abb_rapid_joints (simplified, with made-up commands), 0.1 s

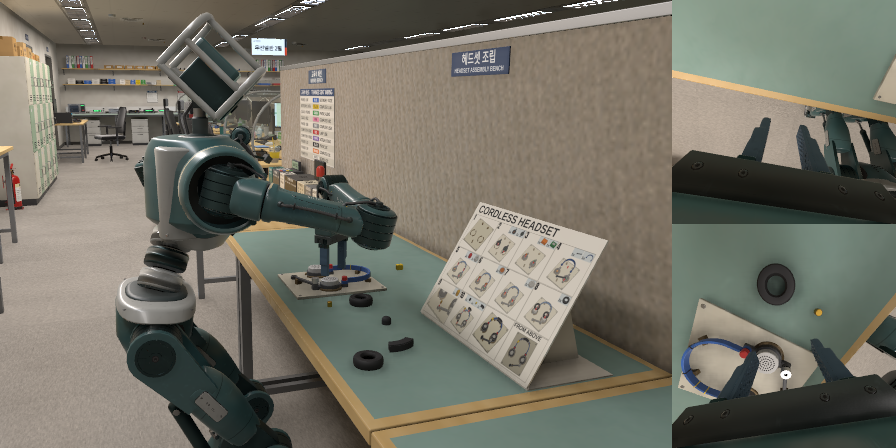R joints 75 20 -82 113 -102 98 -40, 350 -17 81, 0 0 -100, -75 -66 0, 73. L joints 110 118 -88 134 -83 111 17, 202 449 182, 0 0 -100, -1 -100 0, 37. Torso joints 329. Base. Camera -121 -1472 517, 30 93 -21, 95 -31 0
T_ROB_R: MoveAbsJ [75.4,19.8,-82.0,113.5,-101.6,98.0,-39.8], v10, fine, tool0;
T_ROB_R: g_MoveTo 72.5;
T_ROB_L: MoveAbsJ [110.0,118.3,-87.5,134.0,-82.5,110.8,16.6], v10, fine, tool0;
T_ROB_L: g_MoveTo 37.4;
Set_torso [328.7];
Set_base [0.0,0.0,0.0];

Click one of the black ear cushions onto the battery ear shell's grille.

T_ROB_R: MoveAbsJ [73.9,31.8,-80.3,122.5,-100.9,98.2,-31.9], v500, fine, tool0;
T_ROB_R: g_MoveTo 76.3;
Set_base [0.1,-0.1,0.0];
